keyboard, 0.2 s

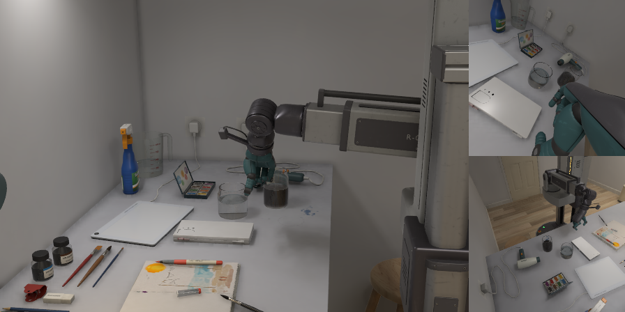R 25 494 1326, -17 97 -17, 15 19 97, 31, tips 15 13 109, 16 82 111, 6 36 86, -8 32 79, -18 32 71. Camera 624, -1 29 96, 100 2 0

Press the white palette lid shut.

> d10 r4 s7
